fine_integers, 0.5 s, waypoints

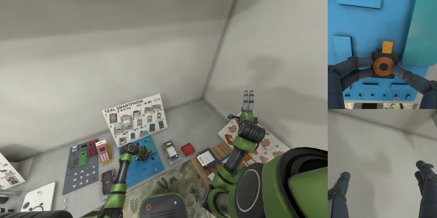R 501 -539 1274, 87 -46 20, -3 34 94, 126, tips 0 -75 146, 12 74 147, -12 74 147. L 452 107 782, 1 -4 -100, 29 -96 4, 33, tips 0 25 129, 12 -25 130, -12 -25 130. Base. Camera 112 -12 1707, 67 -9 -73, -13 -99 0
50056,-53856,127374,10860,8930,6611,12610,0,-7491,14556,1151,7374,14669,-1152,7374,14669,45202,10700,78180,30691,4565,18,3329,0,2540,12887,1152,-2505,13026,-1151,-2494,13032,0,0,0

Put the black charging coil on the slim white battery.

50046,-53861,127376,10854,8936,6604,12610,0,-7483,14560,1151,7361,14675,-1152,7361,14675,46152,588,80314,30775,4587,35,3039,0,2378,12833,1152,-2412,12945,-1151,-2417,12949,0,6,-1
